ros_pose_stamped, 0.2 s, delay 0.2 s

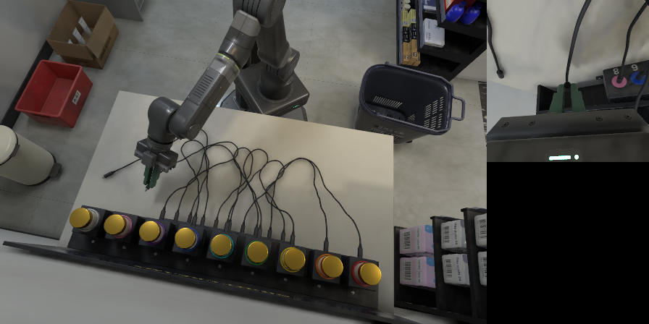R 326 -624 72, 39 -59 -71, 83 55 0, 10. Base. Camera 662 -495 882, -30 17 -94, 47 88 1
pose: {position: {x: 0.3260, y: -0.6242, z: 0.0723}, orientation: {x: 0.438, y: 0.813, z: -0.182, w: 0.338}}
gripper: {position: 0.0102}
base: {forward: 0.0000, left: 0.0000, turn_left: 0.000}

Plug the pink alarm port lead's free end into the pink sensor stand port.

pose: {position: {x: 0.3529, y: -0.6469, z: 0.1465}, orientation: {x: 0.331, y: 0.863, z: -0.137, w: 0.357}}
gripper: {position: 0.0002}
base: {forward: 0.0002, left: -0.0001, turn_left: 0.000}
